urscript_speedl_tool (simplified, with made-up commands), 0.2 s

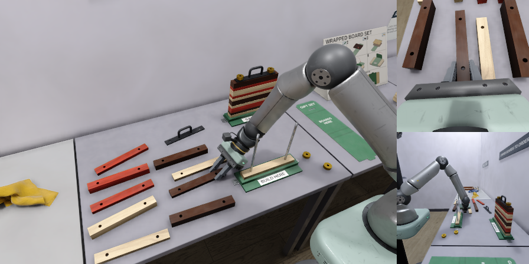R 58 760 600, -62 71 -33, -47 0 88, 29. Camera 777, 0 68 74, 100 1 0

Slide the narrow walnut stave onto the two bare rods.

speedl(in_tool([0.058, 0.005, -0.062, 0.00, 0.00, 0.00]), a=5)
rq_move(255)
